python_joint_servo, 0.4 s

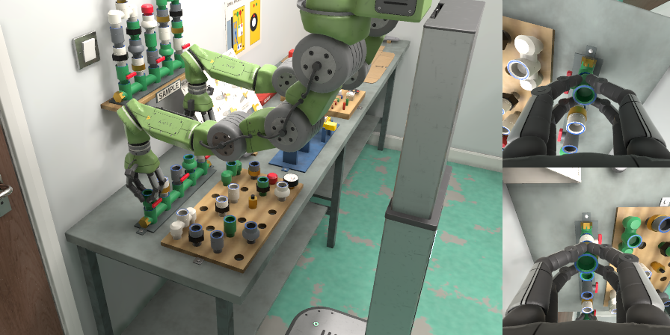R joints -5 20 41 39 138 123 -39, 606 -149 144, 0 2 -100, -100 -2 0, 0, tips 19 -5 143, 18 8 144, -18 16 145, -18 -16 146. L joints -4 23 29 40 38 -113 -126, 605 155 89, -1 -1 -100, 98 21 -1, 4, tips 20 6 145, 18 -13 146, -18 -16 145, -18 12 146. Torso joints 782. Base. Camera -179 1073 904, 37 -76 -53, -90 -44 0
right.servo_j([-0.086, 0.342, 0.711, 0.678, 2.410, 2.151, -0.681])
right.gripper.move(0.000)
right.move_thumb(0.019, -0.005, 0.143)
right.move_index(0.018, 0.008, 0.144)
right.move_middle(-0.018, 0.016, 0.145)
right.move_ring(-0.018, -0.016, 0.146)
left.servo_j([-0.074, 0.403, 0.505, 0.705, 0.664, -1.980, -2.207])
left.gripper.move(0.004)
left.move_thumb(0.020, 0.006, 0.145)
left.move_index(0.018, -0.013, 0.146)
left.move_middle(-0.018, -0.016, 0.145)
left.move_ring(-0.018, 0.012, 0.146)
torso.move(0.782)
base.move(0.000, 0.000, 0.000)

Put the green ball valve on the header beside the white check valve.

right.servo_j([-0.087, 0.318, 0.735, 0.693, 2.396, 2.167, -0.691])
right.move_thumb(0.019, 0.003, 0.139)
right.move_index(0.018, -0.011, 0.134)
right.move_middle(-0.018, -0.008, 0.135)
right.move_ring(-0.018, 0.009, 0.134)
left.servo_j([-0.074, 0.382, 0.526, 0.721, 0.667, -1.996, -2.190])
left.gripper.move(0.000)
left.move_thumb(0.019, -0.009, 0.137)
left.move_index(0.018, 0.010, 0.134)
left.move_middle(-0.018, 0.006, 0.135)
left.move_ring(-0.018, -0.012, 0.133)
